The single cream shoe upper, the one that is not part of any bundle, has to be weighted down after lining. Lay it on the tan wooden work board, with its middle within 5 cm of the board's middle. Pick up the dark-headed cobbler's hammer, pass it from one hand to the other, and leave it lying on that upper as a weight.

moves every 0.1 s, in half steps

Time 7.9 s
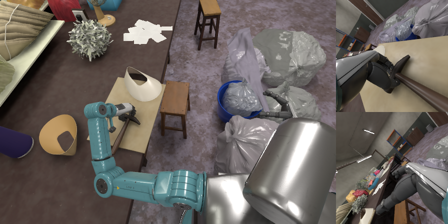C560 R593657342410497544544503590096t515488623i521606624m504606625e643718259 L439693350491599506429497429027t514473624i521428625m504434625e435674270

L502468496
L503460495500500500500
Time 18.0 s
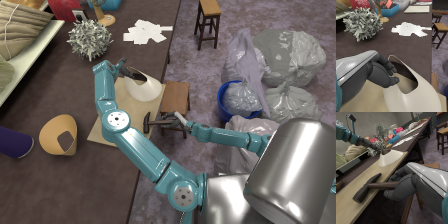C560 R483698343407536492494505600017t515529624i521562625m504561625e599683301 L441676405555582515555478420013t515467624i521439625m504439625e449632309

Rt503529488i499483493m500492496
Rt503523491i499485494m500495497
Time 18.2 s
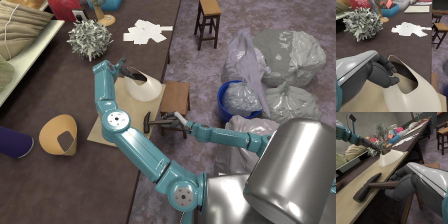C560 R483699343407537492494505600011t514533623i521561625m504557623e599683301 L441676405555582515555478420013t515467624i521439625m504439625e449632309

Rt504514496i500488496m500499500
Rt504508498i500491497m500503502
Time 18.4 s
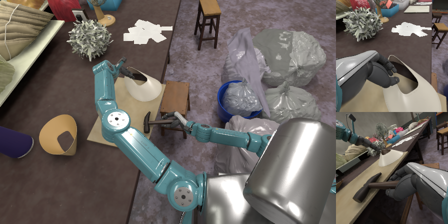C560 R483699343407537492494505600009t513534623i521561625m504555622e599683301 L441676405555582515555478420013t515467624i521439625m504439625e449632309

Ri500491498
Rt504508498i499492498
Rt504508498
